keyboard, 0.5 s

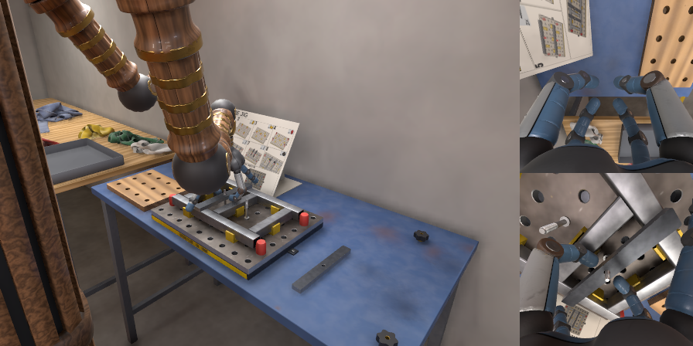R -108 526 1020, 0 100 -1, -74 1 67, 41, tips 0 -31 163, 145 0 158, 0 31 163, -144 0 160. L -308 397 1414, 0 100 0, 5 0 -100, 42, tips 0 31 179, 31 0 179, 0 -30 179, -31 0 179. Base. Camera 1454, 0 39 92, 100 -1 0

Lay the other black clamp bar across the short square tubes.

R> d3 r31 s3 ring 0 0 -1
